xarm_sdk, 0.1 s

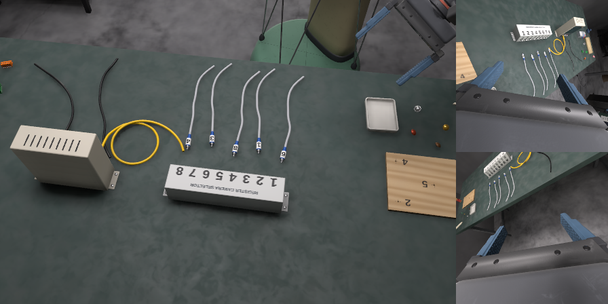R 595 -55 211, 38 70 -61, 71 -64 -29, 110. L 487 709 272, 75 -11 -65, 23 -88 42, 110. Camera 1038 1067 901, -25 -45 -86, -85 52 -3
right.set_servo_cartesian([595.5, -55.5, 211.4, -154.4, -47.3, 28.4])
right.set_gripper_position(850)
left.set_servo_cartesian([487.4, 709.2, 272.0, 147.5, -39.4, 37.0])
left.set_gripper_position(850)

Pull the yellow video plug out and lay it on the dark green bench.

right.set_servo_cartesian([595.8, -55.4, 211.2, -154.4, -47.3, 28.4])
left.set_servo_cartesian([492.9, 707.3, 261.9, 145.6, -39.2, 39.7])
left.set_gripper_position(541)
